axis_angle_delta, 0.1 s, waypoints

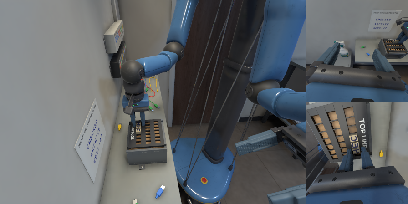R 494 65 113, 0 0 -100, 93 -36 0, 25. L 402 455 292, 84 -33 -42, -43 -89 -16, 94. Base. Camera 620 515 552, -32 -74 -59, -91 42 -3

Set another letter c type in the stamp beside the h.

right position: 0.0 -0.1 1.1; rotation: -0.14 -0.26 0.95 0.5
left position: 0.0 0.0 0.0; rotation: 0.78 0.39 -0.49 0.5
base: 0.0 0.0 0.0
